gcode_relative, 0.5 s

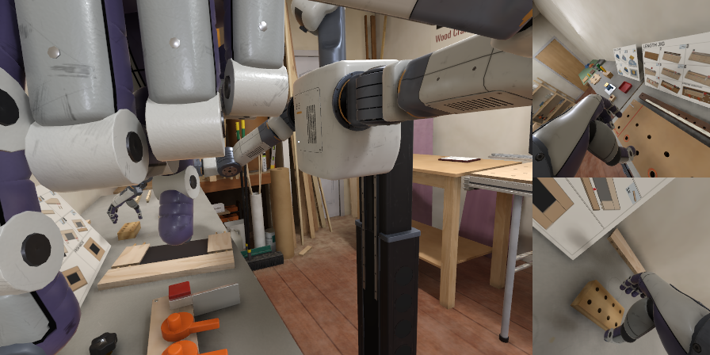R 724 -493 69, -1 -34 -94, 100 -2 0, 79, tips 15 0 125, 21 94 125, 4 94 125, -13 95 122, -28 95 107. L 456 584 353, 4 13 -99, -29 -95 -14, 39, tips 15 -9 124, 15 -84 125, 6 -43 74, -10 -40 66, -22 -39 60. Base. Camera 432 679 386, -25 -95 -18, -96 27 -8

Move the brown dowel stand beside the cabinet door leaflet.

T1 G91 G1 X0.1 Y-0.1 Z-17.0 A-0.4 B-0.3 C0.5 S79.1
T2 G91 G1 X0.0 Y0.0 Z0.0 A0.0 B0.0 C0.0 S39.2
